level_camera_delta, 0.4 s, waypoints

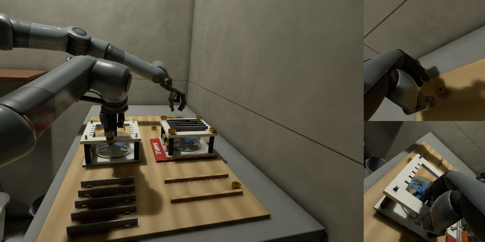R -196 254 579, -1 100 4, -27 -4 96, 20, tips 17 29 123, 25 66 125, 6 66 124, -14 43 57. L -9 278 1068, 0 100 0, -85 0 -52, 30, tips 17 -24 124, 26 -70 124, 6 -70 124, -13 -41 66. Base. Camera 1171, 2 31 95, 100 -7 0

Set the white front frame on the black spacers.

R500502500500500500504t500498500i500503500m500503500r500500500 L498498498500475500499t500500500i500500500m500500500r500500500 B500500500
